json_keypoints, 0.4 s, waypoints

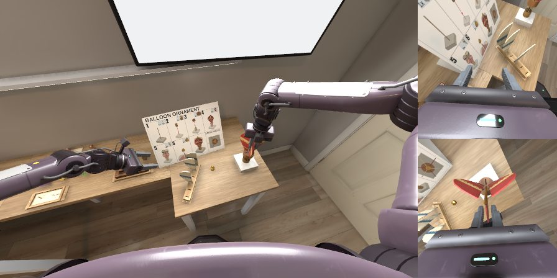R 523 -234 215, 1 0 -100, -28 -96 0, 17. L 491 248 177, 41 -59 -69, -82 -57 0, 68. Base. Camera 134 -3 738, 64 -3 -76, -5 -100 0
{"right": {"points": [521.8, -233.1, 335.3, 527.9, -216.0, 215.3, 517.6, -251.3, 215.4]}, "left": {"points": [441.2, 318.9, 259.6, 454.7, 222.3, 177.0, 526.9, 272.8, 176.7]}, "base": [0.0, 0.0, 0.000]}

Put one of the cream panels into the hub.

{"right": {"points": [521.6, -199.7, 390.9, 524.0, -180.2, 270.9, 519.5, -219.8, 271.0]}, "left": {"points": [440.3, 318.6, 260.2, 453.8, 221.9, 177.6, 526.1, 272.4, 177.3]}, "base": [0.1, 0.2, 0.000]}
